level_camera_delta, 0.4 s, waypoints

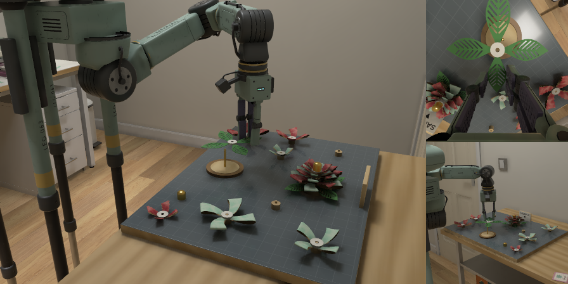R 88 344 865, 1 100 1, -35 0 94, 32. Base. Camera 449, 0 39 92, 100 0 0

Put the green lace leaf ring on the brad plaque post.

R481508495499498501497 B500500500
